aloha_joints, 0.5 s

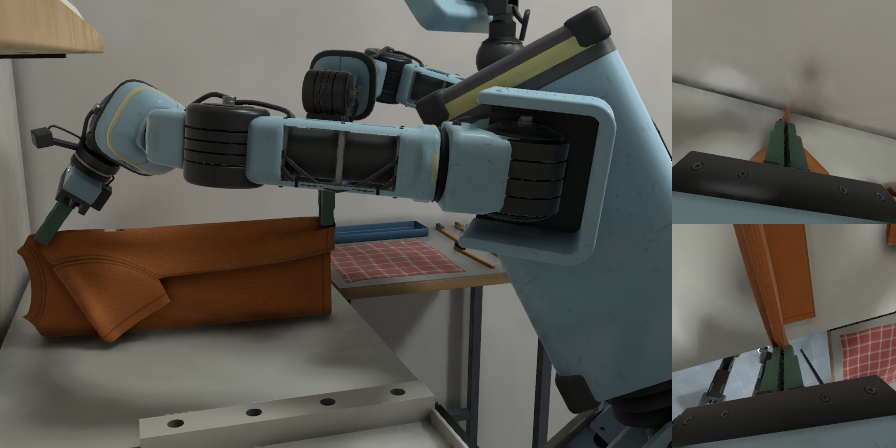R joints 134 16 -93 112 -79 92 -120, 403 -29 982, 7 -11 -99, 57 -81 13, 4. L joints 124 20 -95 58 62 -73 81, 766 223 987, 56 25 -79, 56 -81 14, 4. Torso joints 387. Base. Camera -10 1089 1251, 32 -92 -23, -94 -33 -1
[2.168, 0.347, -1.660, 1.015, 1.082, -1.281, 1.408, 0.03, 2.339, 0.277, -1.624, 1.947, -1.383, 1.613, -2.097, 0.03, 0.387, 0.000, 0.000, 0.000]

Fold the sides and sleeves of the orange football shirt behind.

[2.177, 0.199, -1.629, 0.803, 1.080, -1.251, 1.355, 0.03, 2.385, 0.361, -1.627, 1.932, -1.373, 1.658, -2.199, 0.03, 0.386, 0.000, 0.000, 0.000]
